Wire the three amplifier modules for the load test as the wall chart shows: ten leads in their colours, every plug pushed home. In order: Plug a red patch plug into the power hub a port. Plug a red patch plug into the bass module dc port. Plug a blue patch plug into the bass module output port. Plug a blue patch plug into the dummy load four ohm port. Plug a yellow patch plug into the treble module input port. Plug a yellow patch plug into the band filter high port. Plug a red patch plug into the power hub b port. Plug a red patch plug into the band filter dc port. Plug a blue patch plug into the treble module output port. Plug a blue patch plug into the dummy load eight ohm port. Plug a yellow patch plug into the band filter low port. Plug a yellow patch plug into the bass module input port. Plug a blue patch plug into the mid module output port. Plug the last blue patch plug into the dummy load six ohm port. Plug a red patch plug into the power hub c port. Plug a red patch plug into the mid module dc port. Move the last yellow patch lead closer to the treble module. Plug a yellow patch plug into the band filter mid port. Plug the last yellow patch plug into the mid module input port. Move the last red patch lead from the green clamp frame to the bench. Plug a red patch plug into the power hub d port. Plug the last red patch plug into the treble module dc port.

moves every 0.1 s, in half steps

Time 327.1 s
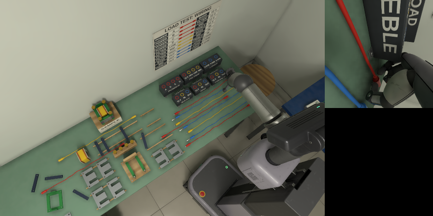C567 R621834455558576528460497592010t514523590i515556592m505536563r492534556e597737383

Rt501504500
Ri501495500
Ri501495500
Rt500502500i500495500
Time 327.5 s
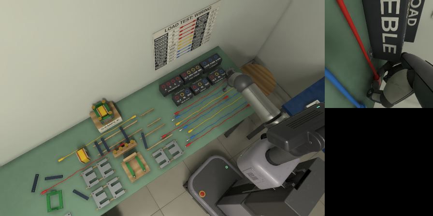C567 R621834455558576528460497592004t514527590i515551592m505536563r492534556e597737383

Rt500499500i500498499
Rt501503498i501496497m500500498r500500498
Rt501506496i502492495m500500497
Rt501508496r500500497
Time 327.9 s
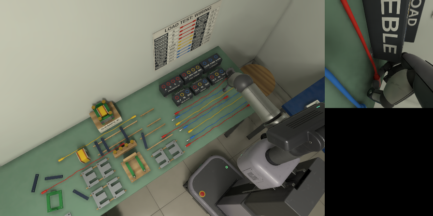C567 R621834455558576528460497592002t515528589i516549591m505536561r492534554e597737383

R500500496t501508497i502491496m500500497
R500494496i501491496r500500498
R500486496m500500497r500500498
R494470494t501508497r500500498
